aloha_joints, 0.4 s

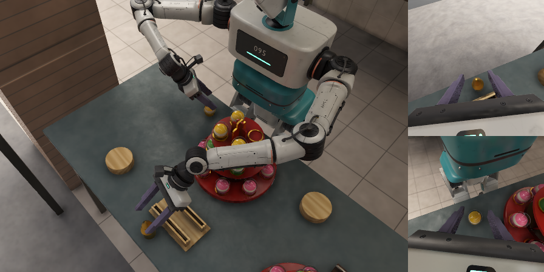R joints 91 56 -100 126 -59 76 -84, 235 -133 865, -48 32 -82, 55 84 0, 70. L joints 93 17 -101 62 -108 44 37, 750 69 899, 65 -21 -72, -31 -95 0, 70. Torso joints 291. Base. Camera 914 458 1832, -44 -40 -80, -68 73 0
[1.616, 0.301, -1.768, 1.074, -1.883, 0.771, 0.653, 0.55, 1.591, 0.979, -1.739, 2.195, -1.035, 1.333, -1.458, 0.54, 0.291, 0.000, 0.000, 0.000]

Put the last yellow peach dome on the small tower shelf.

[1.616, 0.304, -1.768, 1.077, -1.887, 0.768, 0.657, 0.55, 1.544, 0.970, -1.762, 2.180, -1.085, 1.303, -1.477, 0.54, 0.291, 0.000, 0.000, 0.000]
